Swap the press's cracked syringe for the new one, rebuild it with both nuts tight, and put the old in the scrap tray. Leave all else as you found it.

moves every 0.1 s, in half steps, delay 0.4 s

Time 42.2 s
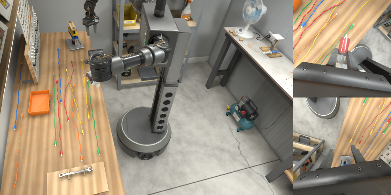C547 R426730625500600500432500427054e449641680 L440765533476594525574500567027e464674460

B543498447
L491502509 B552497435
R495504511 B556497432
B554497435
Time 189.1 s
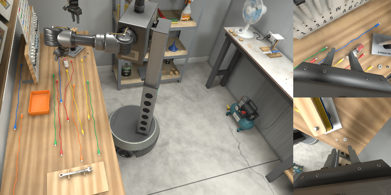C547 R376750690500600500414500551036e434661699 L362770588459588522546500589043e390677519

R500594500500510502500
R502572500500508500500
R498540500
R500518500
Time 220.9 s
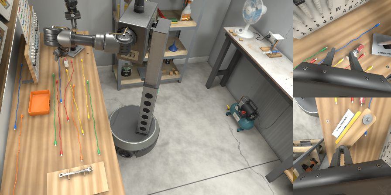C547 R377747666500600500403500474012e430659691 L362770588459588522546500589043e390676519

R502498500500622500500e500498500
R502498500500622500500e500500500
R502498500500622500500e500500500
R502498500500616500500e500500500
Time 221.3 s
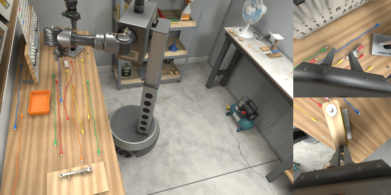C547 R377747666500600500413500549012e430659691 L362770588459588522546500589043e390677519

R502498500500608500500
R502498500500586500500
R502498500500564500510
R502498500500536500508
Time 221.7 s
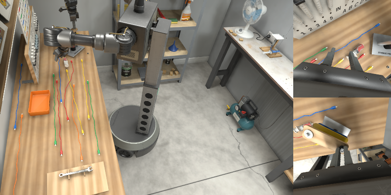C547 R377747666501600500481500598012e430659691 L362770588459588522546500589043e390677519

hold
hold
R500502500500494500500
R500502500500464500500
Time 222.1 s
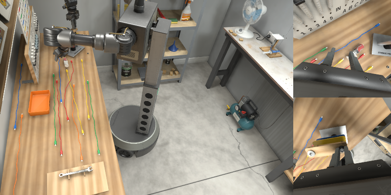C547 R377747666501600500538500592022e430662692 L362770588459588522546500589043e390676519

R500500500500428500500e501480494
R500498498500398500500
R500498498500384500500
R500500500500376500500e503474490
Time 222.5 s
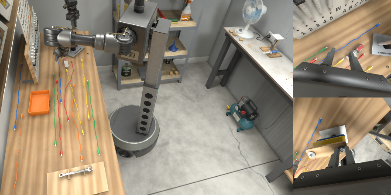C547 R378748666501600500531500595020e430662692 L362770588459588522546500589043e390676519

R500498500500374500500
R500498500500376500500
R500498500500374500500e501486494
R500500500500374500500e502498502
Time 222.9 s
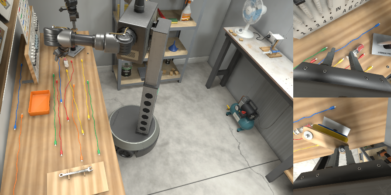C547 R377747666501600500464500593020e430658690 L362770588459588522546500589043e390676519

R500500500500374500500e500502502
R500500500500374500500e500502502
R500500500500374500500e500502502
R502500500500376500500e500504504
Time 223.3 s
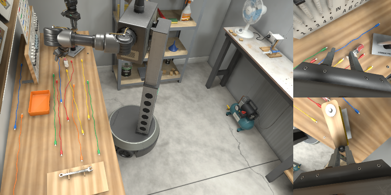C547 R377747666500600500402500520020e430653688 L362770588459588522546500589043e390676519

R500500500500376502500
R500500500500374500500e502496500
R500498500502374500500e500500500
R500500500500374500500
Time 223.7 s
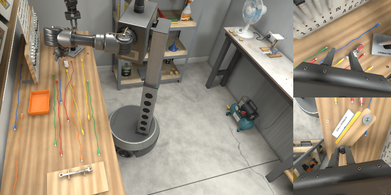C547 R377747666500600500423500436020e430654688 L362770588459588522546500589043e390676519

R500500500500374500500e500500502
R502500500500376500500e500506504
R502500500500374500500
R500500502500374500500e500498498
